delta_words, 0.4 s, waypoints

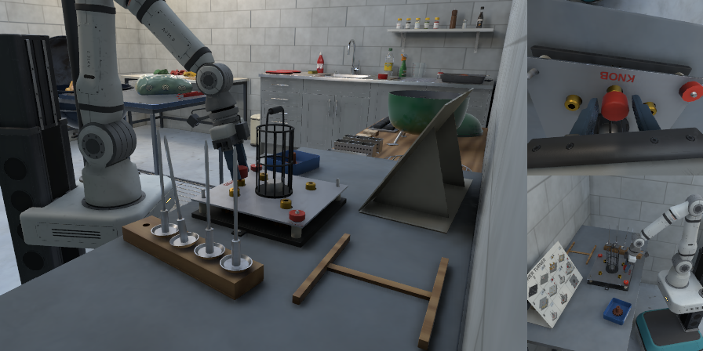R -54 288 899, 25 96 -8, 29 0 96, 48. Base. Camera 356, 0 31 95, 100 -1 0

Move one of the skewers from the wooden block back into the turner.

R up 18
